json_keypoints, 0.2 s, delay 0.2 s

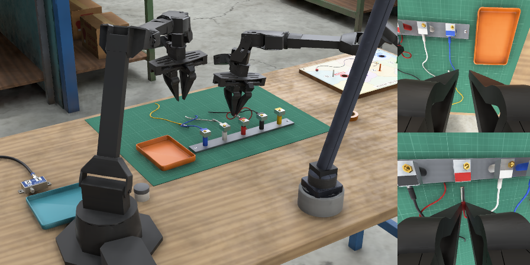R 422 9 50, -3 20 -98, -14 97 20, 4. L 420 167 127, 1 -1 -100, -14 99 -1, 15. Camera -1040 736 818, 82 -35 -45, -39 -92 -1
{"right": {"points": [425.5, -14.3, 167.7, 423.9, -2.3, 47.6, 420.6, 21.3, 52.5]}, "left": {"points": [418.6, 168.0, 246.8, 417.0, 184.7, 126.7, 422.0, 149.6, 127.0]}}

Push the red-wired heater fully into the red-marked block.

{"right": {"points": [430.2, -20.4, 204.5, 431.6, -1.9, 85.5, 429.0, 17.3, 90.1]}, "left": {"points": [418.6, 168.0, 246.8, 417.0, 184.7, 126.6, 422.0, 149.6, 126.9]}}
